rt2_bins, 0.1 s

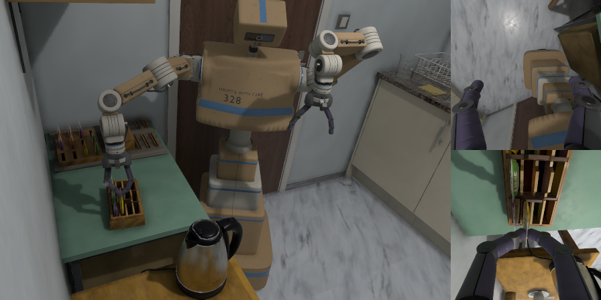R 529 -428 129, 19 9 -98, -33 94 3, 0, tips 0 -6 145, 0 8 146. L 352 209 339, 0 0 -100, 0 -100 0, 126, tips 0 75 146, 0 -74 147. Base. Camera 1469 -153 937, -84 5 -54, 0 99 10

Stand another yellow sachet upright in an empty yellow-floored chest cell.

0 129 128 121 128 128 128 255 128 128 128 128 128 128 128 128 128 128 128 128 0 128 128 128 128 128 128 128 128 128
